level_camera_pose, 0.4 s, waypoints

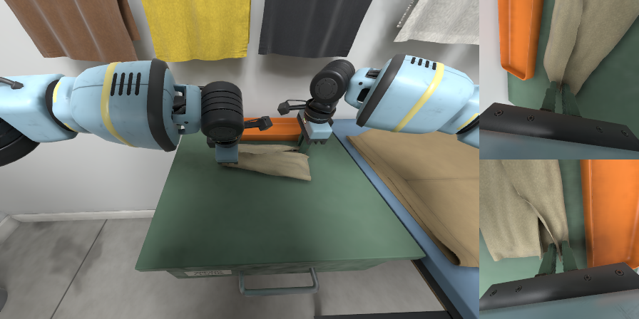R 195 329 382, 0 99 14, -3 -14 99, 13. L -27 309 342, 0 86 50, 1 50 -86, 13. Base. Head 0 45. Camera 1149, 0 71 71, 100 0 0
R549582346500599514497486599013 L493577336500586550501550414013 B500500500 E500500

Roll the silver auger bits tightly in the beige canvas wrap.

R549582346500599513497487599001 L493577336500586550502550414000 E500499
